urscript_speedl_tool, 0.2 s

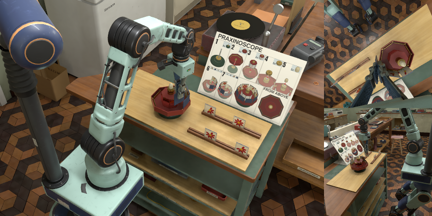R 76 1007 1114, 0 100 0, -61 0 79, 2. Base. Camera 1996, 0 70 71, 100 0 0

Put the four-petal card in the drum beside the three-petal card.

speedl(in_tool([0.019, 0.058, 0.044, -0.01, 0.00, 1.25]), a=5)
rq_move(255)
set_base([0.000, 0.000, 0.00])
